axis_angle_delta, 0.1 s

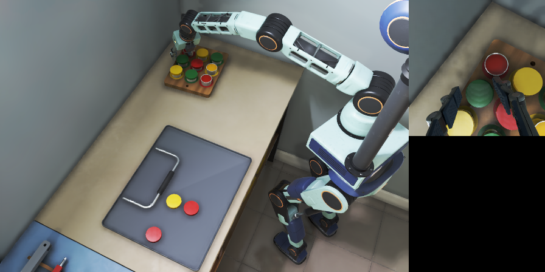R 779 202 860, 40 -10 -91, -23 -97 0, 62. Base. Camera -281 912 2072, 45 -35 -82, -62 -79 0

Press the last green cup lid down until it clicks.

position: 0.0 0.0 0.0; rotation: 0.07 -0.98 0.19 0.1
